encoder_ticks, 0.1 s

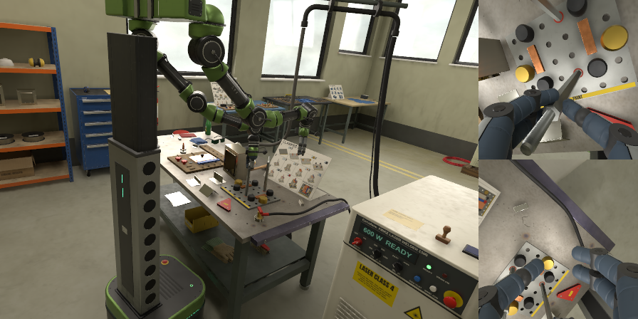R joints 19 38 61 18 -85 128, 658 -419 1092, -24 -16 -96, -80 -53 29, 30, tips 0 -24 145, 12 23 146, -12 23 147. L joints -44 39 36 23 -74 88, 510 -191 955, 20 23 -95, -61 -73 -30, 4, tips 0 12 143, 12 -8 144, -12 -12 145. Torso joints 839. Base. Camera -761 -1147 1617, 72 59 -36, 66 -74 10
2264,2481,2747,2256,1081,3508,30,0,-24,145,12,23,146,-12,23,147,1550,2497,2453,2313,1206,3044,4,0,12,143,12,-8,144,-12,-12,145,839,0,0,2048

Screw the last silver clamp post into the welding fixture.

2264,2483,2744,2256,1083,3507,30,0,-24,145,12,23,146,-12,23,147,1553,2497,2453,2266,1050,2670,0,0,-15,127,12,10,135,-12,12,133,840,0,0,2048
